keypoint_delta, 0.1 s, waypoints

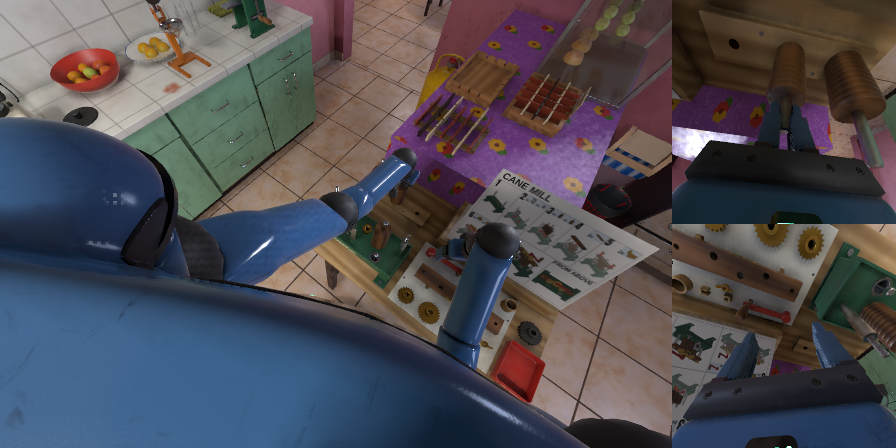R 343 684 238, 7 98 18, -99 4 16, 76. L 266 775 582, 28 90 34, -77 0 63, 16. Base. Camera 1697, 0 89 45, 100 0 0

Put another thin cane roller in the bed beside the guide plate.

R500500500500500501500500501 L500500500512500490488500510 B500500500
